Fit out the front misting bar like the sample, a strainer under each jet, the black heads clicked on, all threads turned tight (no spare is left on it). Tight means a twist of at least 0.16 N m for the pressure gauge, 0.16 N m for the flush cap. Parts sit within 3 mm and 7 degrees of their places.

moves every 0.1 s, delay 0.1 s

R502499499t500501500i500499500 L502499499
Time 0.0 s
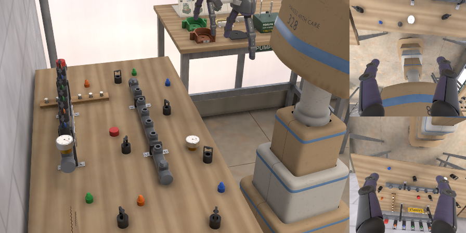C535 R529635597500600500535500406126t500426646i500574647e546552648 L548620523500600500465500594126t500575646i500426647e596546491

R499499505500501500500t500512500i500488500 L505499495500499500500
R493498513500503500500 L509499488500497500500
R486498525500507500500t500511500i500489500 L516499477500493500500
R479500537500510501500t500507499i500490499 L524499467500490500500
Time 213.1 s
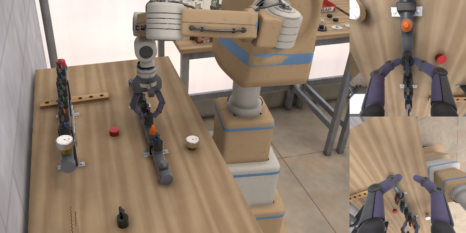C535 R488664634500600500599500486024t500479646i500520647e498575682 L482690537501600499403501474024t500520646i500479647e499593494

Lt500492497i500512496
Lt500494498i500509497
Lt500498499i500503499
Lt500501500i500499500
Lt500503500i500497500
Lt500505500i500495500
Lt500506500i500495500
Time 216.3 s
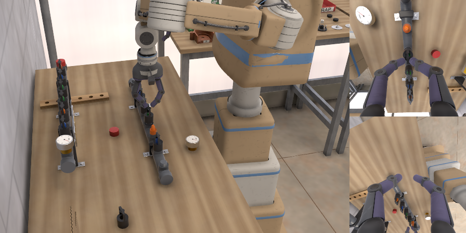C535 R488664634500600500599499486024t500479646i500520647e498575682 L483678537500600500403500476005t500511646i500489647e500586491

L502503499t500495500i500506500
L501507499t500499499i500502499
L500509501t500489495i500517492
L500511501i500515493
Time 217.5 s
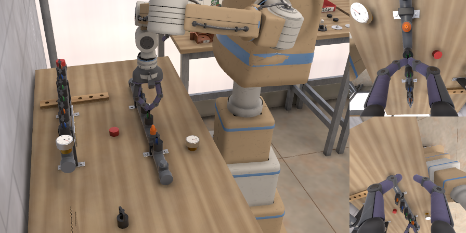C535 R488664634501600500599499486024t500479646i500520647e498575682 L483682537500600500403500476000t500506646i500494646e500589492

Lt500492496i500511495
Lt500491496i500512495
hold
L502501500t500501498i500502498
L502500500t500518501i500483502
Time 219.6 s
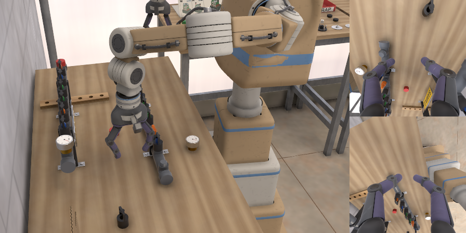C535 R488664633500600500599500486024t500479646i500520647e499575682 L474674466500600501409500460059t500538646i500463647e523584452

L493505439499496500500e499507499
L493512444499496501500e493515502
L495525458499497501500e489527504
L497536475e488534506
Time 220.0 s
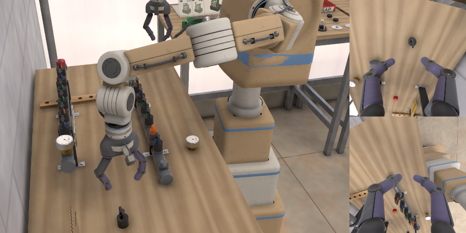C535 R488664633500600500599500486024t500479646i500520647e498575682 L471681442500600501411501454059t500538646i500463647e522591451

L499534489
L500524497499499501500
L500511502
hold
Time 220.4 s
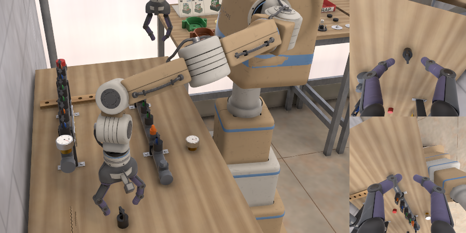C535 R488664633500600500599500486024t500479646i500520647e499575682 L471692439500600501411500453059t500538646i500463647e519599452

L501499502
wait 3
L502498502
L502498503
hold
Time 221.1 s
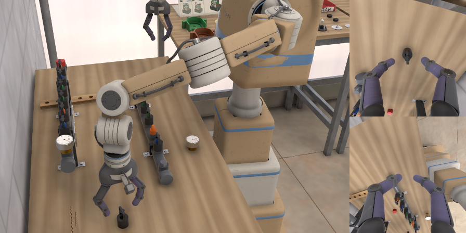C535 R488664633500600500599500486024t500479646i500520647e499575682 L470692439499600501411500454059t500538646i500463647e520599452

hold
hold
L501505501499500499500t500495500i500505500
L501512501
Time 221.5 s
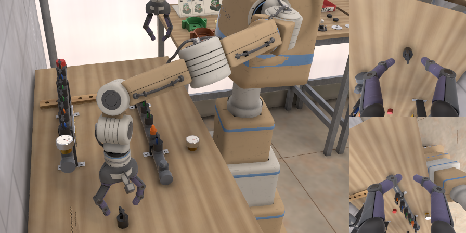C535 R488664633500600500599500486024t500479646i500520647e499575682 L470693439500600500411500453058t500538646i500463647e519600453

L501516502t500495500i500505500
L502517501t500494500i500505500
L502515501t500494500i500505500
L502512501t500494500i500505500
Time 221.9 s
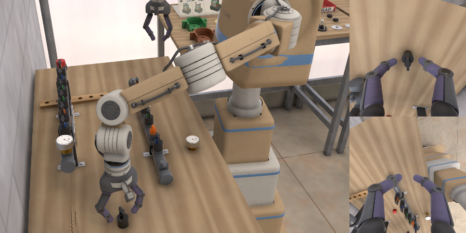C535 R488664633500600500599500486024t500479646i500520647e499575682 L470701439501600500411500454045t500530646i500469647e517605454

L501507501t500494500i500505500e497512506
Lt500494500i500506500
Lt500494500i500506500
Lt500494500i500506500
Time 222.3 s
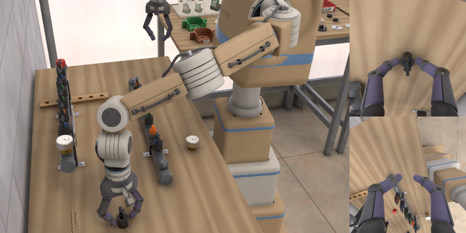C535 R488664633501600500599499486024t500479646i500520647e498575682 L470703439500600500411500454031t500523646i500475647e517607455

Lt500494500i500506500
Lt500497500i500502500
Lt500494498i500510497
L502497501t500488495i500519493
L502489501t500483493i500526489
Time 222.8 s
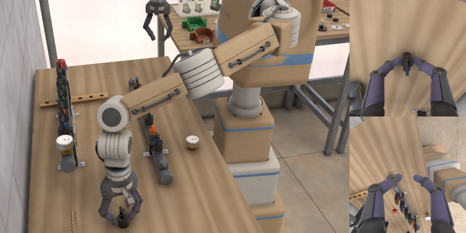C535 R488664633500600500599500486024t500479646i500520647e498575682 L470703439500600500411500454026t500520647i500478647e517607455

L502479501t500484493
L502465502t500483493i500526489
L502454504
L504448513500501499500
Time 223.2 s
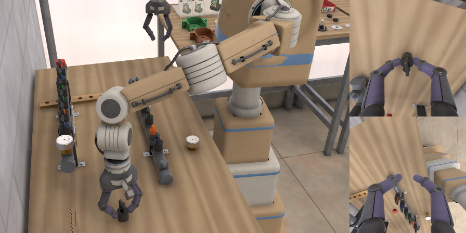C535 R488664633500600500599500486024t500479646i500520647e498575682 L470692439500600500411500454023t500518646i500479646e520599452

L506450524500502499500e507469497
L509465540500503499500e508475497
L512481553500504499500e504484500
L513492559500505500500e498487505
